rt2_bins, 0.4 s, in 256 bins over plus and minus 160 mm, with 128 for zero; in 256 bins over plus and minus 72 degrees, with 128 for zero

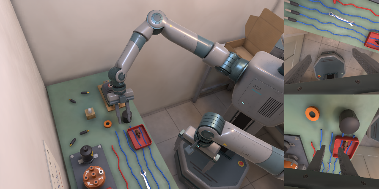R 565 -508 106, 23 42 -88, -88 48 0, 40. L 589 -118 264, 0 0 -100, 0 -100 0, 128. Base. Camera 1034 -97 1096, -53 -36 -77, -64 76 9

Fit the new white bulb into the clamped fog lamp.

0 152 43 130 106 140 127 176 128 128 128 128 128 128 0 128 128 128
